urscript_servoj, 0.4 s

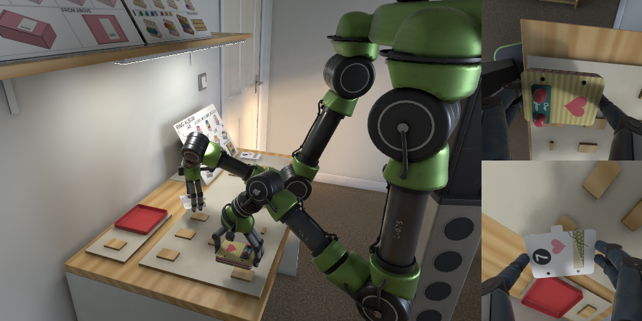R joints -4 14 104 -37 -99 -123, 560 -250 914, 0 1 -100, -42 91 1, 98, tips 0 -58 146, 12 57 147, -12 57 147. L joints -35 -10 132 -12 -84 -164, 383 36 914, 0 0 -100, 96 -28 0, 97, tips 0 58 146, 12 -57 147, -12 -57 147. Torso joints 623. Base. Camera 343 759 1515, 4 -91 -40, -100 -5 1
servoj([-0.0703, 0.2487, 1.8140, -0.6452, -1.7333, -2.1423]) # right
rq_move(57) # right
set_thumb([0.000, -0.058, 0.146]) # right
set_index([0.012, 0.057, 0.147]) # right
set_middle([-0.012, 0.057, 0.147]) # right
servoj([-0.6159, -0.1673, 2.2957, -0.2113, -1.4591, -2.8595]) # left
rq_move(59) # left
set_thumb([0.000, 0.058, 0.146]) # left
set_index([0.012, -0.057, 0.147]) # left
set_middle([-0.012, -0.057, 0.147]) # left
set_torso([0.623])
set_base([0.000, 0.000, 0.0000])

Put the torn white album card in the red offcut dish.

servoj([-0.0654, 0.2455, 1.8188, -0.6416, -1.7318, -2.1453]) # right
rq_move(87) # right
set_thumb([0.000, -0.053, 0.146]) # right
set_index([0.012, 0.053, 0.147]) # right
set_middle([-0.012, 0.053, 0.147]) # right
servoj([-0.6249, -0.1653, 2.2963, -0.2184, -1.4633, -2.8541]) # left
rq_move(88) # left
set_thumb([0.000, 0.048, 0.147]) # left
set_index([0.012, -0.049, 0.148]) # left
set_middle([-0.012, -0.049, 0.148]) # left
set_base([0.020, 0.069, 0.0014])
